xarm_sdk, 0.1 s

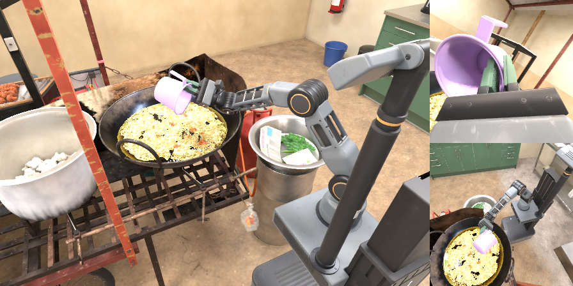R 596 358 528, 35 82 46, 53 -58 62, 11. Camera -340 658 1064, 70 -31 -64, -41 -91 -1
arm.set_servo_cartesian([596.5, 358.3, 528.1, 53.7, -39.6, -178.2])
arm.set_gripper_position(101)

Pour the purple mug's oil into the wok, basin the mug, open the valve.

arm.set_servo_cartesian([595.3, 358.0, 530.8, 52.8, -38.6, -177.6])
arm.set_gripper_position(9)
